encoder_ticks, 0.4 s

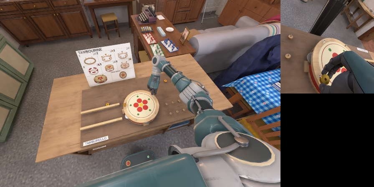R joints 47 29 -43 52 73 -110 -135, 513 -240 107, 1 0 -100, -85 53 -1, 17, tips 15 30 124, 23 62 126, 6 61 125, -10 43 56, -22 42 51. Torso joints 855. Base. Camera 121 -22 762, 52 -14 -84, -27 -96 0
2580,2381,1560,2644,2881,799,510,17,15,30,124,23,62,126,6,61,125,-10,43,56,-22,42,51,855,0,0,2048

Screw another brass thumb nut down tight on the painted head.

2634,2398,1357,2686,2943,802,376,2,16,45,120,22,53,123,6,55,123,-10,43,56,-21,42,51,856,0,0,2048
